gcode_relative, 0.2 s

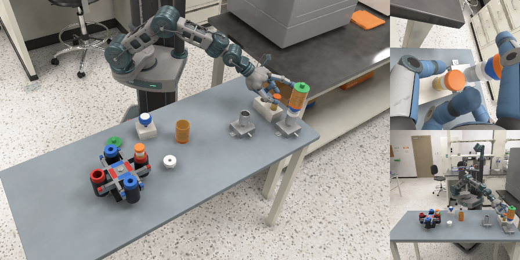R 235 655 121, 2 79 -61, 100 -3 0, 47, tips 0 -33 157, 93 0 158, 0 33 157, 23 0 99. Base. Camera 1386 514 1055, -68 -11 -73, -21 98 4

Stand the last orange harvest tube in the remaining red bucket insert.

G91 G1 X0.1 Y-0.3 Z-0.1 A0.0 B0.0 C0.0 S42.2
M100 (thumb) 0.0 5.3 -0.1
M100 (middle) 0.0 -5.1 -0.2
